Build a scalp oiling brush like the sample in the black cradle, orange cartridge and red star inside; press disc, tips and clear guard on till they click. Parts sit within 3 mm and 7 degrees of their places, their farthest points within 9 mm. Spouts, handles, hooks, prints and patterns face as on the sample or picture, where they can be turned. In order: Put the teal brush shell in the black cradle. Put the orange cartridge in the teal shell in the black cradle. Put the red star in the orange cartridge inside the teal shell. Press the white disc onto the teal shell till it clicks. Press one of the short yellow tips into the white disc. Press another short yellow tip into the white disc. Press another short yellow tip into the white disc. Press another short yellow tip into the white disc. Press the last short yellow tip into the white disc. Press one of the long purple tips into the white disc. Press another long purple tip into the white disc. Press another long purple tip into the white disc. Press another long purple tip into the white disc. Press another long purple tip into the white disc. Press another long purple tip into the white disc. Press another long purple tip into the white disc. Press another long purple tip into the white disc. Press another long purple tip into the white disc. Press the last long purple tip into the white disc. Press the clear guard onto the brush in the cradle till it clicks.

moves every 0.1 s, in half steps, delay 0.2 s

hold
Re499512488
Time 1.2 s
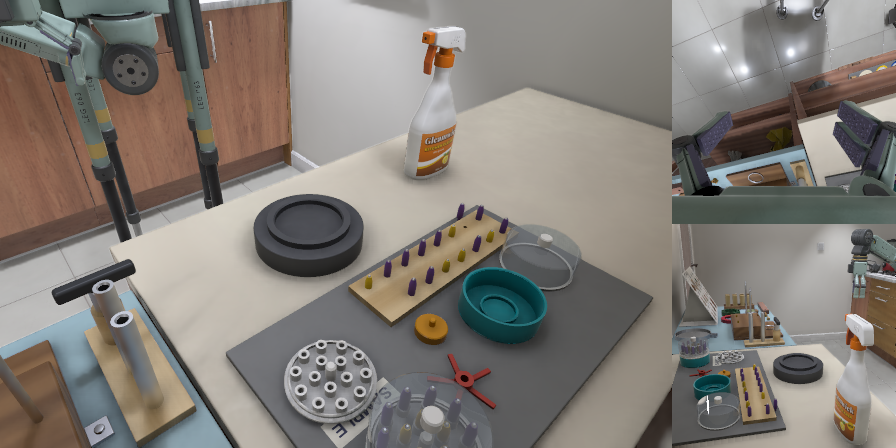C538 R385561412500600500593500537120e315536457

Re498528472
Re499542459
Re501534467
hold
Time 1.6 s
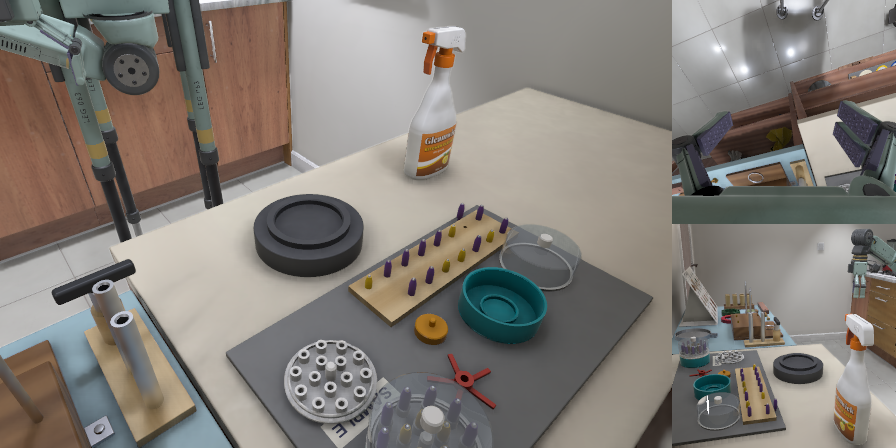C538 R385561412500600500593500537120e315541452

hold
hold
hold
B501501500
B508504501
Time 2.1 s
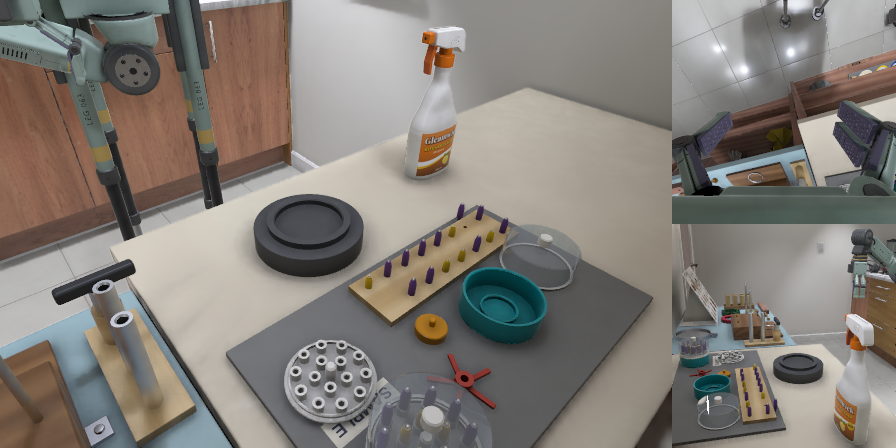C538 R385561412500600500593500537120e315543450

B519509501
B532514502
B543519503
B550523504
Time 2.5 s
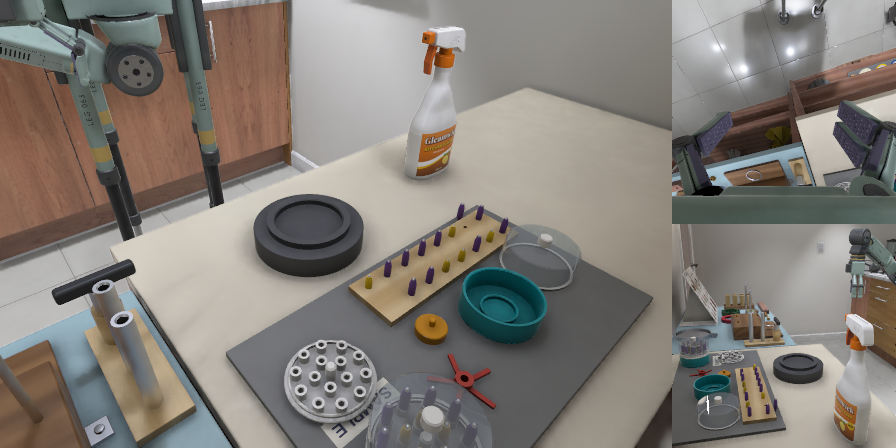C538 R391561407500600500593500538120e321543445

B556526504
B559528504
B560528505
B556526505
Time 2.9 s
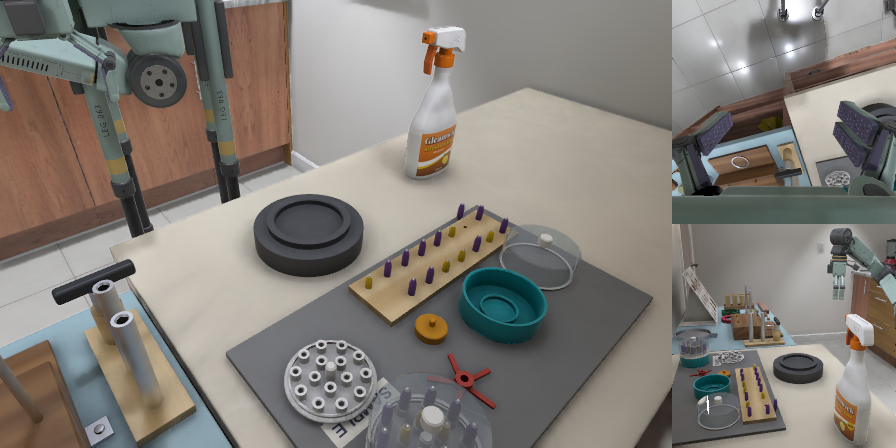C538 R411561390500600500592500539120e340542427

B550523504
B543520503
B533515502
B522510501
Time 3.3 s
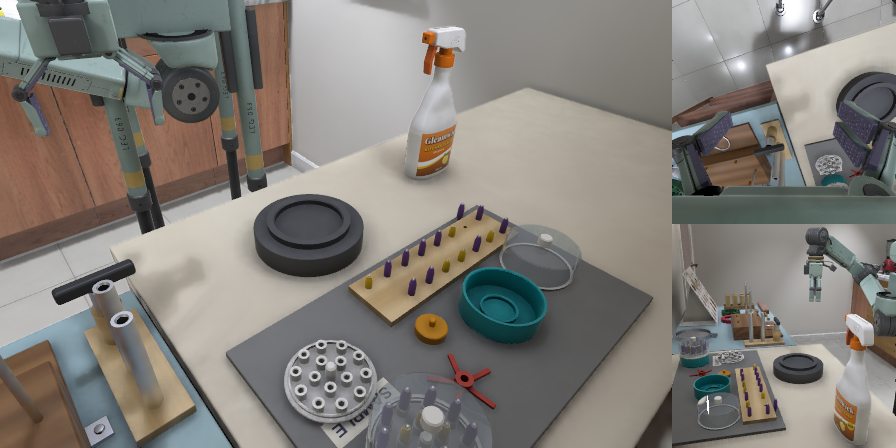C538 R431562374500600500592500540120e359542411

B509505501
hold
hold
hold
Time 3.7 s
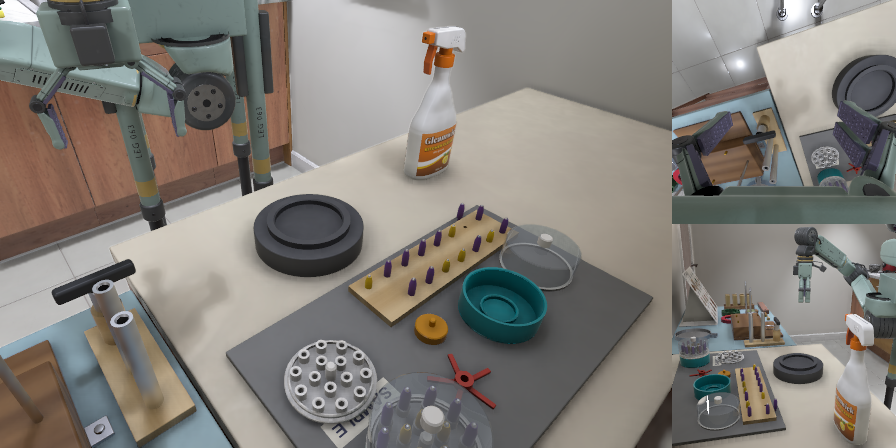C538 R436561370500600500592500540120e365542406

hold
hold
hold
R510504498500506500500e504486506
R523510494500516500460e510472507
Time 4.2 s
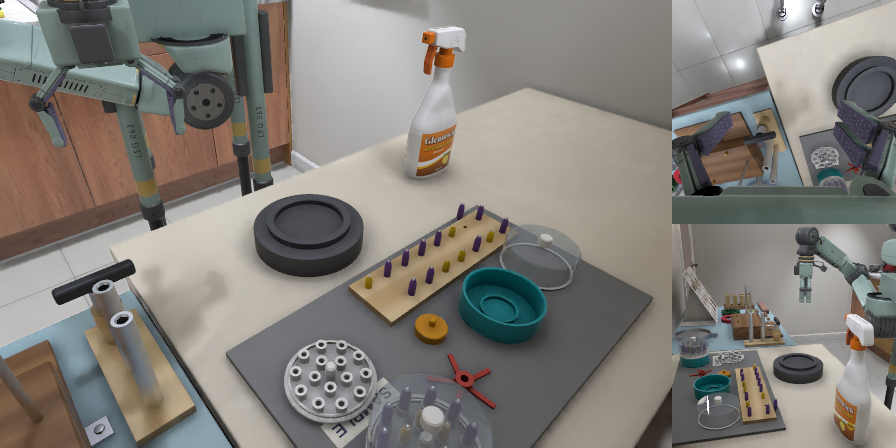C538 R436561370500600500592500540120e364542407

R553516484500524500460e527464487
R582520476500530500460e544468457
R600522472500534500460e560474436
R608524472498536499460e568474433
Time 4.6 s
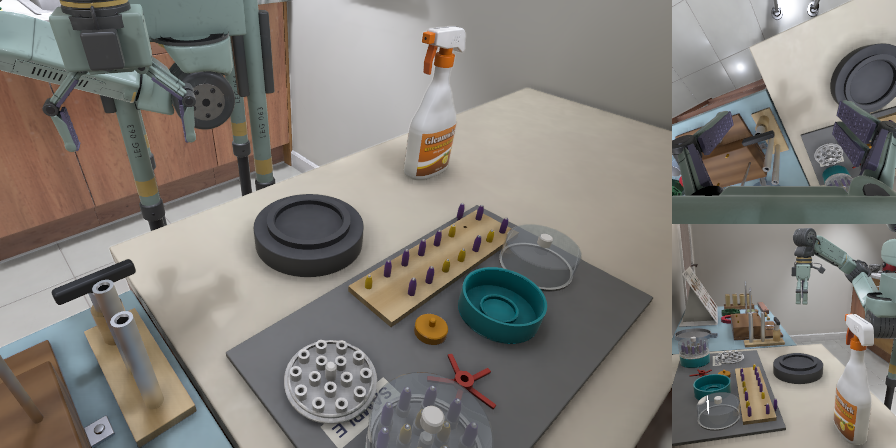C538 R443564368500600500596500528114e370536403

R608526472498534499460e574474439
R612528470498534499460e579492428
R609528470499534497460e581514420
R609530470499534497460e586520423
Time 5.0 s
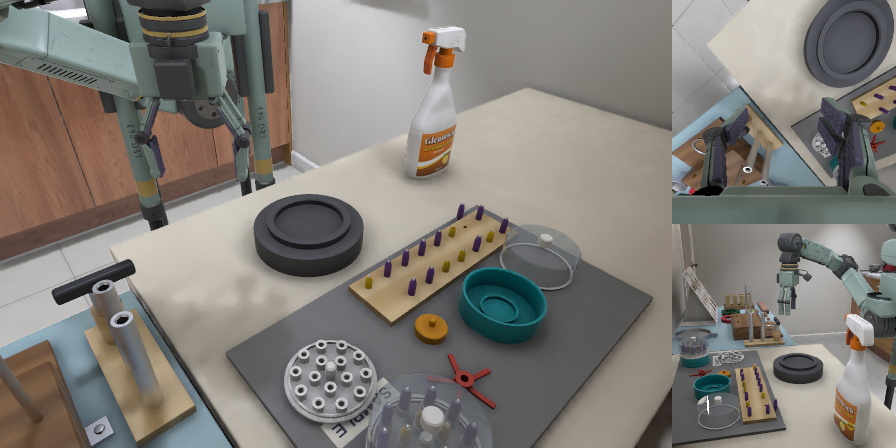C538 R465569363499600500600501503079e386531389

R609532470498534499460e593524428
R612532470498536499465e595524436
R611534471499536497500e596512452
R609534470499534497500e596504466
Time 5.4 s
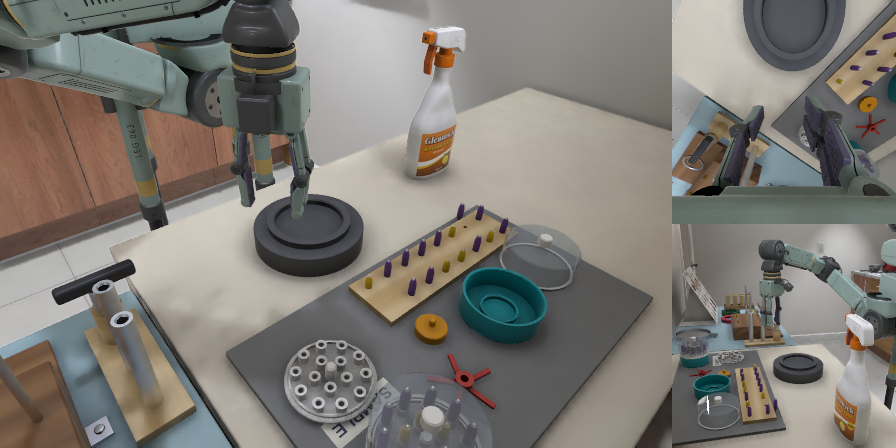C538 R491576356499600501597501475038e406536375

R609532470498534499500e600506470
R610532469496534498500e603530465
R612534470498536499500e608536470
R609534470498534499500
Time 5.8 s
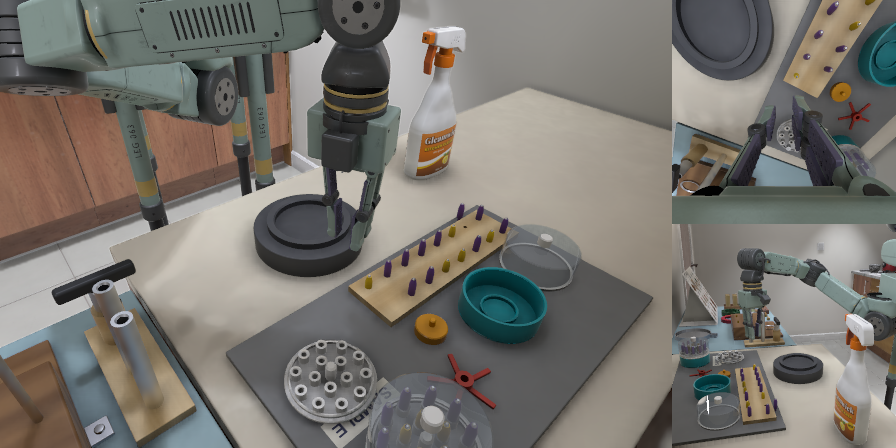C538 R511582351499600501589501455021e427538368

R611530471498534499500
R611528471499534497500
R611528471499536497500
R609528470498536499500
